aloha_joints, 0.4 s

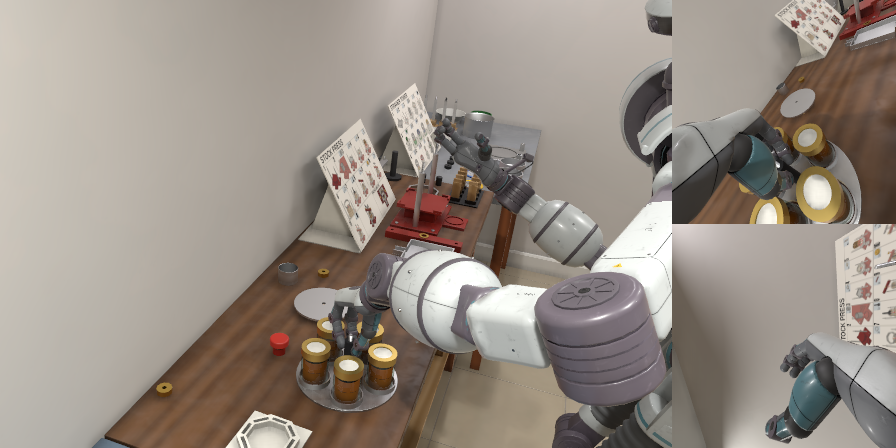R joints 0 5 21 128 129 -34 22, 496 -283 388, 24 66 71, 94 -35 1, 80, tips 21 7 153, 33 108 155, 9 108 155. L joints 85 73 -97 119 52 -34 24, 579 280 86, 5 2 -100, -79 61 -3, 11, tips 21 -41 153, 33 -70 154, 9 -75 154. Torso joints 524. Base. Camera 307 1305 862, 27 -86 -43, -94 -33 7
[1.491, 1.268, -1.694, 2.079, 0.913, -0.589, 0.413, 0.10, 0.021, -0.041, 0.153, 0.033, -0.070, 0.154, 0.009, -0.075, 0.154, -0.002, 0.087, 0.361, 2.234, 2.249, -0.591, 0.378, 0.68, 0.021, 0.007, 0.153, 0.033, 0.108, 0.155, 0.009, 0.108, 0.155, 0.524, 0.000, 0.000, 0.000]

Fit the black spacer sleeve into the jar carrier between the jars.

[1.490, 1.267, -1.694, 2.078, 0.914, -0.590, 0.412, 0.12, 0.021, -0.040, 0.153, 0.033, -0.071, 0.154, 0.009, -0.076, 0.154, -0.001, 0.087, 0.361, 2.234, 2.249, -0.591, 0.378, 0.67, 0.021, 0.007, 0.153, 0.034, 0.108, 0.154, 0.009, 0.109, 0.155, 0.524, 0.000, 0.000, 0.000]
